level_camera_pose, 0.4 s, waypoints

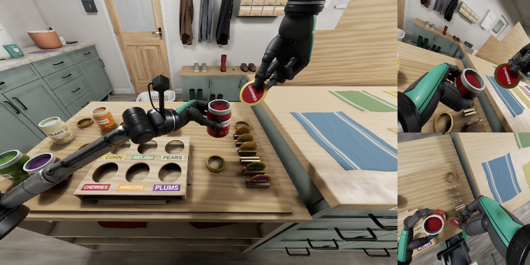R 150 131 325, -51 82 -27, 69 58 44, 0, tips 15 37 124, 24 52 126, 7 53 125, -10 43 56, -22 42 51. L 57 234 330, 93 36 0, 0 1 -100, 65, tips 15 -9 124, 21 -88 125, 3 -89 125, -13 -87 122, -28 -83 109. Base. Head 0 30. Camera 434, 0 67 75, 100 0 0
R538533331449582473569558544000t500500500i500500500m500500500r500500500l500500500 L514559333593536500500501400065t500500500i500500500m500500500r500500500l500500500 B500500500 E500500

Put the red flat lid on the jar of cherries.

R531531332420560492559580511000t501510497i499494498m500496498r500499500 L514559332593535500500501400050t504455488i499525497m501514498r501506500
